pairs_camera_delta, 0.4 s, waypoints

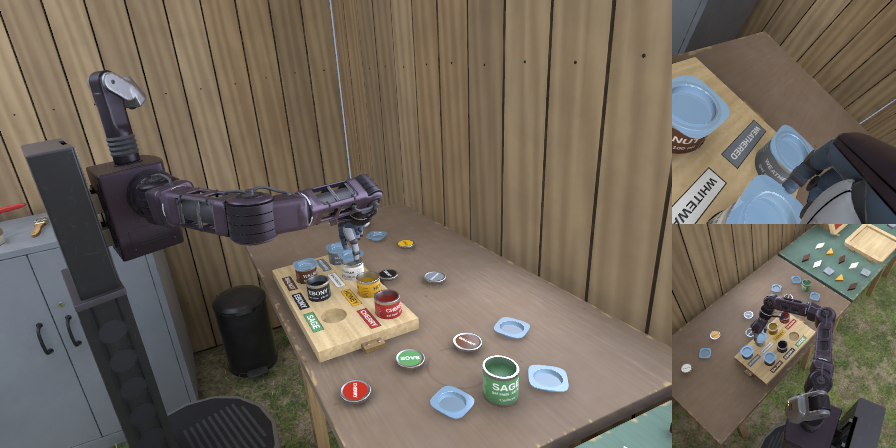R 36 69 1095, 12 92 36, -36 -30 88, 38, tips 13 4 104, 12 73 105, 5 37 60, -8 34 53, -18 33 48. Base. Camera 1374, -12 -92 -36

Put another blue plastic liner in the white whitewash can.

position x=+1 y=+3 z=+1 rotation rx=-0.1 ry=+0.5 rz=+0.2 grip=-3 thumb thumb_x=+0 thumb_y=+2 thumb_z=+0 index index_x=+0 index_y=-2 index_z=+0 middle middle_x=+0 middle_y=+0 middle_z=+1 ring ring_x=+0 ring_y=+0 ring_z=+1 little little_x=-1 little_y=+0 little_z=+1
